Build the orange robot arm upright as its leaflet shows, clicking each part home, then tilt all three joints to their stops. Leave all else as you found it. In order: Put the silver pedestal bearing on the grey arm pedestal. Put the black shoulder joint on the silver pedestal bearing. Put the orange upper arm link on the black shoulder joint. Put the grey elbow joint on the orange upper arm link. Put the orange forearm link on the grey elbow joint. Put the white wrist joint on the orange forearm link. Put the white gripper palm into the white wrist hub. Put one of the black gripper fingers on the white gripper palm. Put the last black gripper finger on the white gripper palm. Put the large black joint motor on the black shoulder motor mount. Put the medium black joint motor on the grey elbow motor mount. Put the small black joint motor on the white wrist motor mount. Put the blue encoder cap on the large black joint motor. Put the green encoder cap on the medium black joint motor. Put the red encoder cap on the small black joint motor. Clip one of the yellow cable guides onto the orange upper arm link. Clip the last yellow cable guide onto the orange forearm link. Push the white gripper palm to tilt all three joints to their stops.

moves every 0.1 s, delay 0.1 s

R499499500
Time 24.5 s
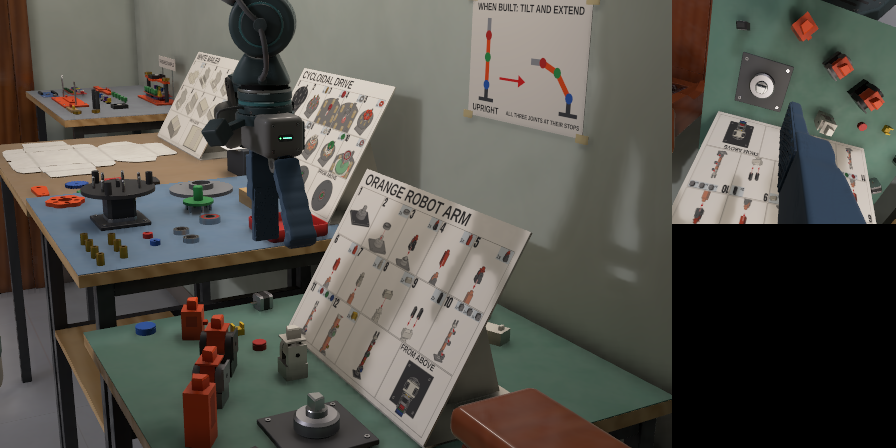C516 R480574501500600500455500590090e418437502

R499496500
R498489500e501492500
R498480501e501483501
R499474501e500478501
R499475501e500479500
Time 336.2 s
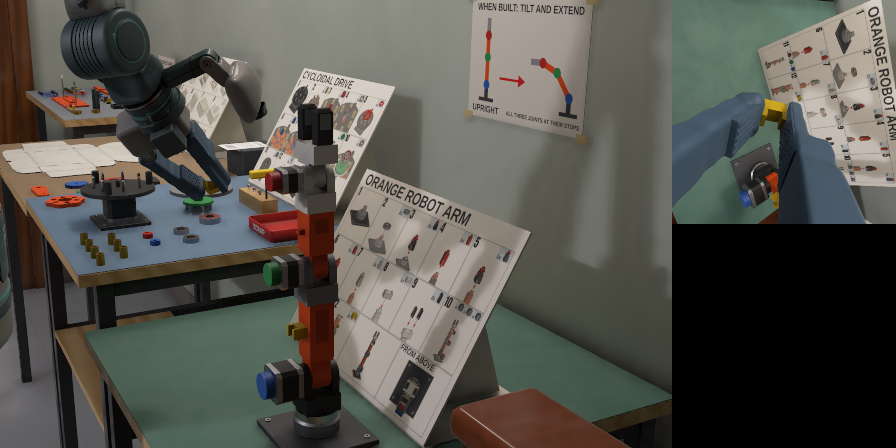C516 R463564530545574550589458482019e410424506

R517502456519527498500
R520504456520526498500
R521505457521525498500
R522507458523523497500
R522507459523521497500
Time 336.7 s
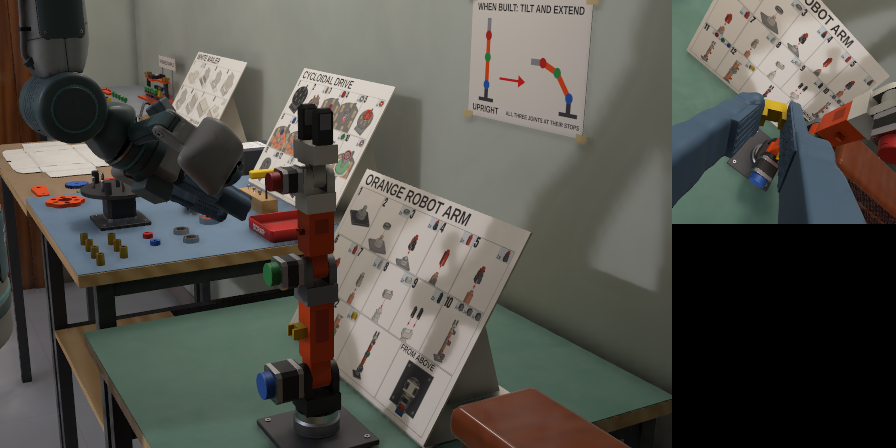C516 R473566506570554546566474430019e417436485

R520507463521518497500
R516506470518515497500
R511504479513511497500
R507503486509507498500
R503501493505503499500
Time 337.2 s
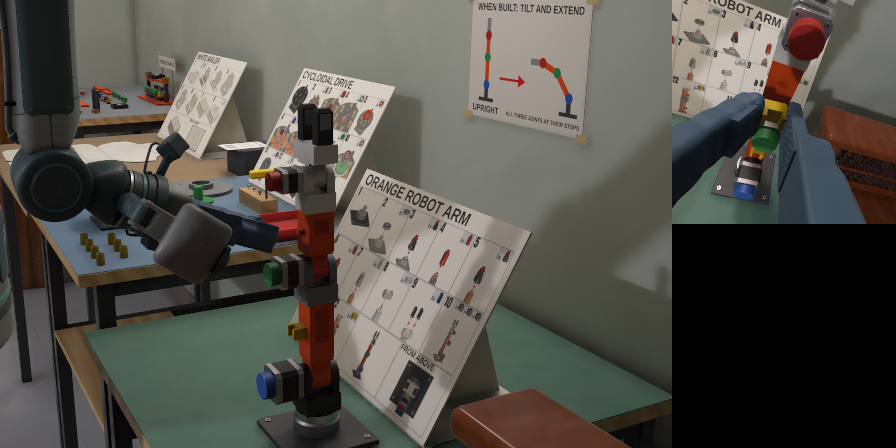C516 R482570490584536540544498410019e422452469

hold
R499498501
hold
hold
hold
R498499501
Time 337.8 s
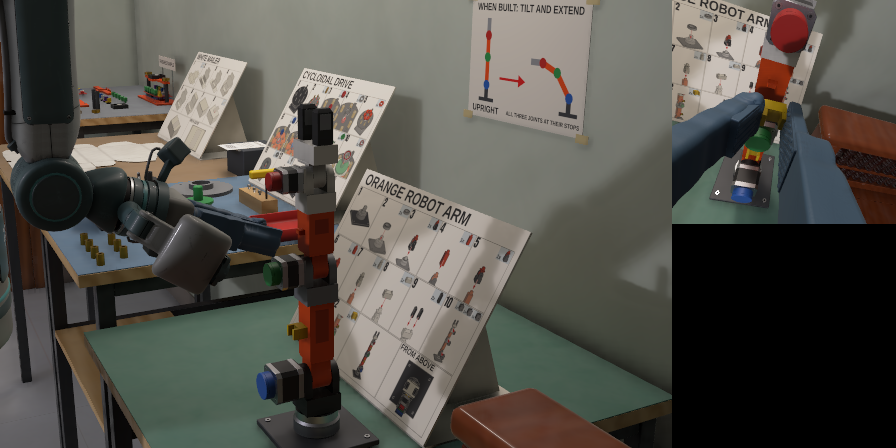C516 R483570489585534540542500409019e422454467

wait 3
R503498506499502501500
R508497511499504501500
R511497512499503501500
R509497508
R505498503
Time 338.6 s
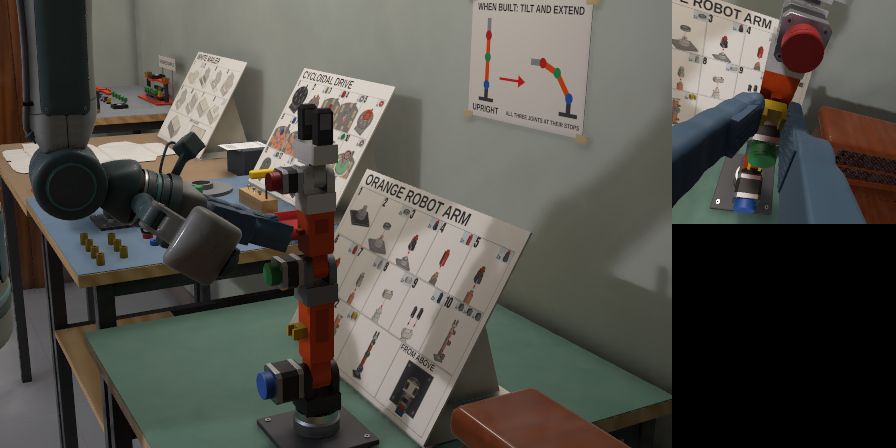C516 R487570493586536537539500408019e425453473

R501498501500501500500
hold
R498498501
hold
hold
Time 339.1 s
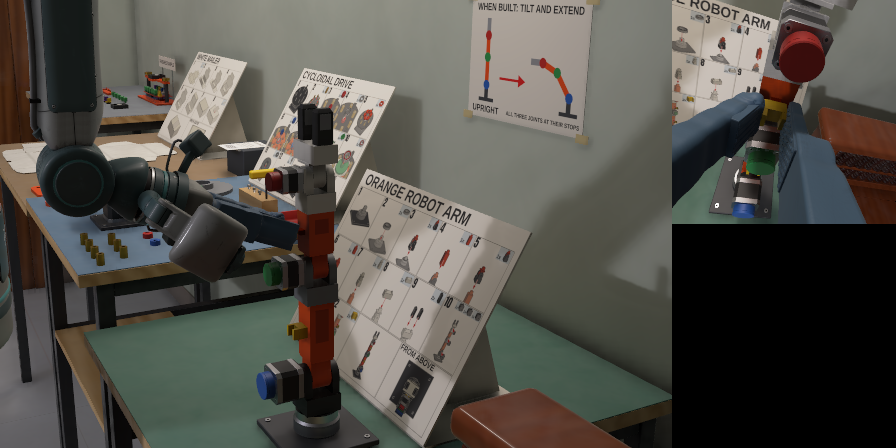C516 R488570493586536536538500408019e426452474

R499499501
R500499501
R501498501
R502498501
R502498502
R501499502
